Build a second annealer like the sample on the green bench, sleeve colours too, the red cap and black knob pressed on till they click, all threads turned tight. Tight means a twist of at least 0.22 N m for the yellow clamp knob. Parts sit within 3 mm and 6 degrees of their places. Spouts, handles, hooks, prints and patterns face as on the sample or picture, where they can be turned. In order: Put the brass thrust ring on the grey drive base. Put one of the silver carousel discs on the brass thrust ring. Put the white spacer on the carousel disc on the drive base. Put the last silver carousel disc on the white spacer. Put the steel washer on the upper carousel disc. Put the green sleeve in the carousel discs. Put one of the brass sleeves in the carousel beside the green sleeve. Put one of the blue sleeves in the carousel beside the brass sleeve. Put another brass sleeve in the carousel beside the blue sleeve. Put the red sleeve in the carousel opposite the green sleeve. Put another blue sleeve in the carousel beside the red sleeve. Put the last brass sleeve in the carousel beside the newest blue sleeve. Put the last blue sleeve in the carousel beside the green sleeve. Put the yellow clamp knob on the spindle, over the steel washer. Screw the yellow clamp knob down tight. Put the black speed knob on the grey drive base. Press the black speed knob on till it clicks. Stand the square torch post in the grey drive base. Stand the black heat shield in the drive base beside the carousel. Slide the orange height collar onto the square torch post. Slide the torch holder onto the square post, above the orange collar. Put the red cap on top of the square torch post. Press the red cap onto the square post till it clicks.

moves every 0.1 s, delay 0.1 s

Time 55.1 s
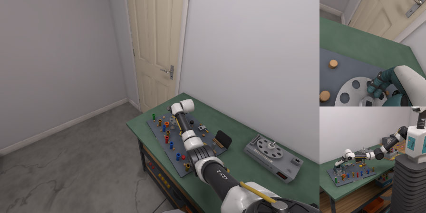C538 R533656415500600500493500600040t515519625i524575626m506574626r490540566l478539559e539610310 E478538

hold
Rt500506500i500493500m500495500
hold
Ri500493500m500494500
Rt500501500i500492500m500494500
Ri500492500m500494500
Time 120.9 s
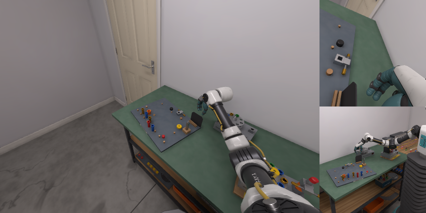C538 R566631406498600501481499598029t515524624i523569625m506568625r490540566l479539560e574604304 E478538

R440503501500493499500
R440502501500493499500
R440502501500493499500
R440502502500493500500
R441502502500493500500
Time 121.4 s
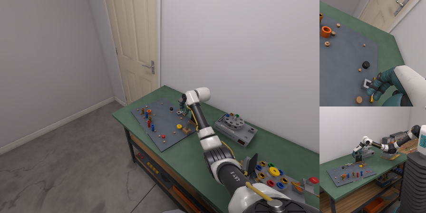C538 R538633407498600500470499595029t515524624i523569625m506568625r490540566l479539560e552610309 E478538

R441502502500493500500
R440503501500493499500
R440502501501493499500
R440502501501493499500
R441502501501494500500
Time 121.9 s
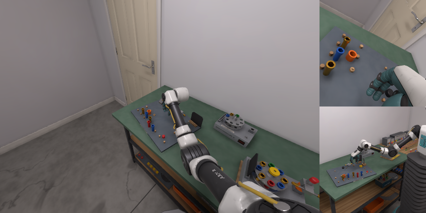C538 R510635408499600500459500591029t515524624i523569625m506568625r490540566l479539560e531608311 E478538

R445502501500494500500
R451502501500494500500
R463500501
R475500500501497500500
R488499499
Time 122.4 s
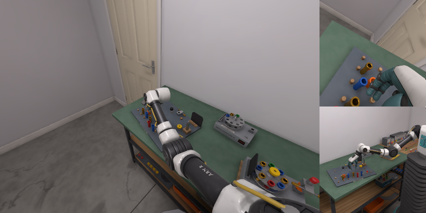C538 R486637410500600500450500587029t515524624i523569625m506569625r490540566l479539560e515601313 E478538

hold
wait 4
R500498499
hold
R501498499
hold
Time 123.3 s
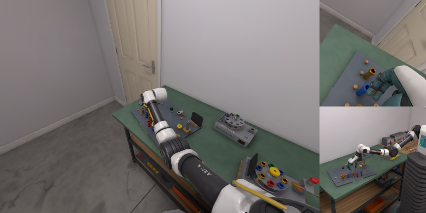C538 R483637410500600500449500586029t515524624i523569625m506569625r490540566l479539560e513600313 E478538

hold
hold
R499504499
R500510499
R500518498
R500521498
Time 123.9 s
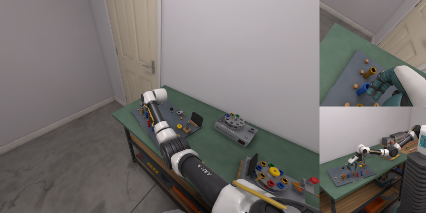C538 R484638410500600500449499586029t515524624i523569625m506569625r490540566l479539560e514600313 E478538

R500520498
R500514499
R500508499
R499502499
hold
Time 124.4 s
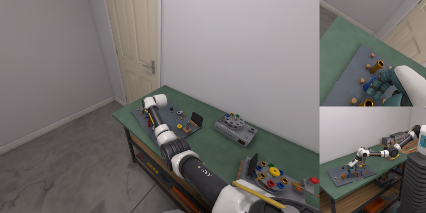C538 R484647410500600500449500586029t515524624i523569625m506569625r490540566l479539560e514601312 E478538

hold
hold
Rt500506500i500496500m500495500
hold
Ri500496500m500495500
Rt500505500i500496500m500495500
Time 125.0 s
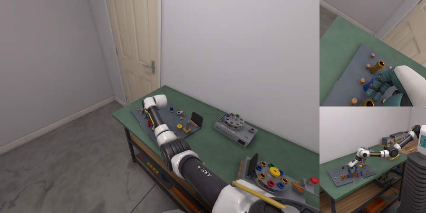C538 R484648410500600500449499586025t515527625i523567625m506566625r490540566l479539560e514601312 E478538

Rt500504500i500496500m500495500
Rt500500499i500496500m500498500
R500498498t500504499i500499500m500499499
Rt501511497i500498499m500497498r500500498l500500498
Rt502516495i499496498m500494497r500500497l501500497
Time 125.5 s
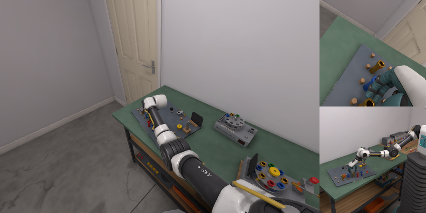C538 R484647410500600500449499586017t515529625i524562626m506561626r490540566l479539560e514601312 E478538

Ri499494498m500493497r500500497
Ri499493498r500500497l501501497
Rt501512497i499492498m499492497r500500497
R499496499l500500498
R499491499r500500497l500500498
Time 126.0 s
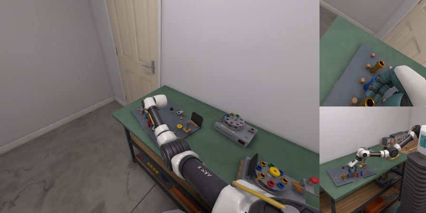C538 R484648410500600500449500586014t515533624i524563625m507561625r490540562l479540556e514602312 E478538

R500482499
R503469498t501514496m500495498r500501497l500501498
R510458497
R525456496
R541463494r500501499l500501498
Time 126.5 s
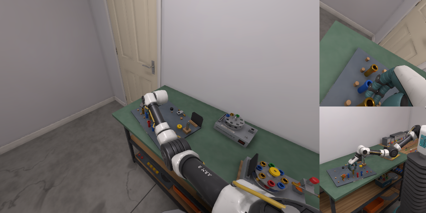C538 R485638410500600501449499586014t515533624i524562625m506560625r490541557l478541552e515601312 E478538

R554476493
R560486492
R562491492r499501499
R561492492
R560491492
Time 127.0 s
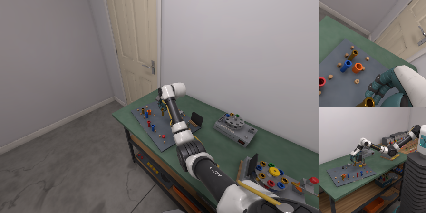C538 R509627407500600501449499586014t515533624i524563625m506560625r490542556l478542551e532606313 E478538

R561491492
R561491492
R561492492
R561491492
R562491492
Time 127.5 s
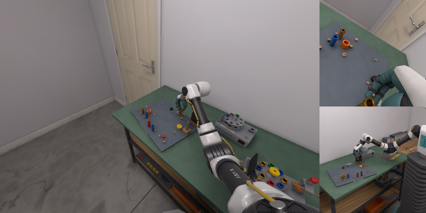C538 R534625404500600501449499586014t515533624i524563625m506560625r490542556l478542551e557606310 E478538

R561491492
R561491491
R561491491
R560491492
R560491492
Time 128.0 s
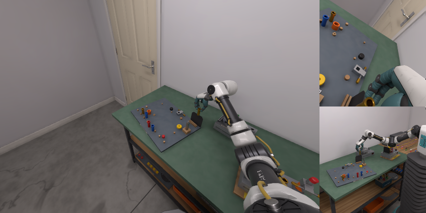C538 R566621400500600500449499586014t515533624i524563625m506560625r490542556l478542551e582598304 E478538

R560491492
R561491492t502513496i498492497r500501500
R560492492
R556493492
R550496493
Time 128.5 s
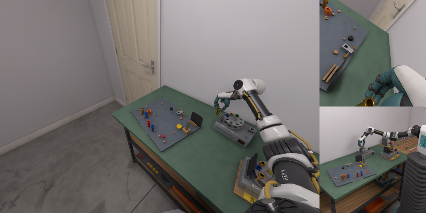C538 R595618397499600500449499586014t515533624i524563625m506560625r490543556l478542551e596584300 E478538

R533502495
R517508496
R504507497
hold
hold
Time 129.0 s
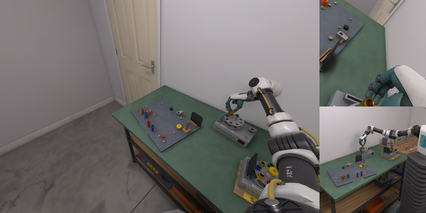C538 R610620396499600500449499586014t515533624i524563625m506560625r490543556l478542551e597580301 E478538

R498498498
hold
hold
hold
R498497498
R497497497
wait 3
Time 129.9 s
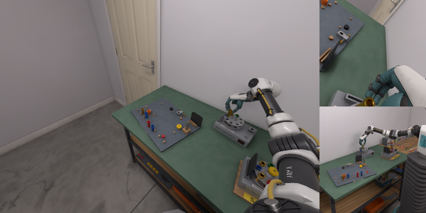C538 R609620395500600500449499586014t515533624i524563625m506560625r490543556l478542551e598580300 E478538

R500502498500500501500
R501506497
R501511497500501502500
R500512497
R499511497501500501500
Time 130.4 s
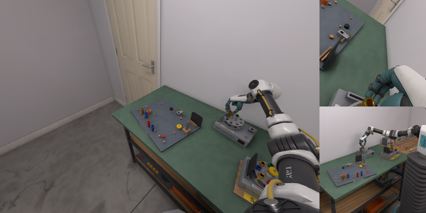C538 R610623395498600500450499587014t515533624i524563625m506560625r490543556l478542551e597581300 E478538

R498508497
R499505498
R499503498
R499501498
hold
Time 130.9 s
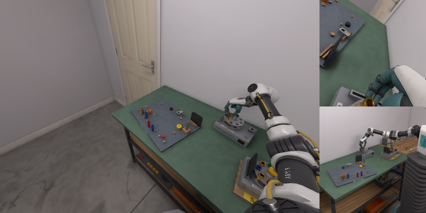C538 R610627395497600501450498586014t515533624i524563625m506560625r490543556l478542551e597582300 E478538

hold
hold
R498495498
R498492498
R499489498
R499490497
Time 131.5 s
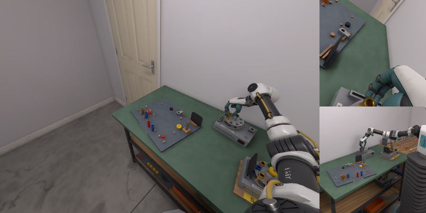C538 R610626395497600501450498586014t515533624i524563625m506560625r490543556l478542551e597582300 E478538

R499492498
hold
R499497498
hold
hold
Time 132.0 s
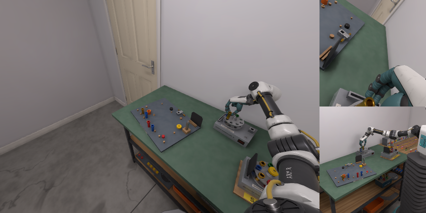C538 R610625395497600501450498586014t515533624i524563625m506560625r490543556l478542551e598581300 E478538

R498499497
R498500497
R498502497
R498503497501500500500
R498504497t501513496i498491497m501496498
R499503498
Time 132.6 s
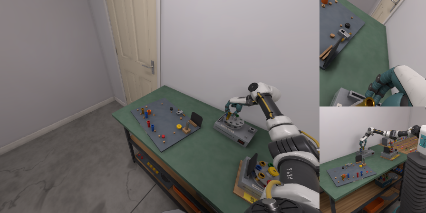C538 R610625395497600501450498586014t515533624i524563625m506560625r490543556l478542551e598582299 E478538

hold
hold
hold
R498495498
R499492498
R499489498
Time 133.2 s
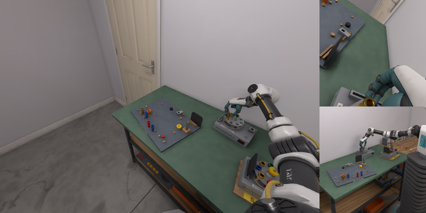C538 R610627395497600502450497586014t515533624i523563625m506560625r490543556l478542551e598582299 E478538

R499489498
hold
hold
hold
R499500498499500500500
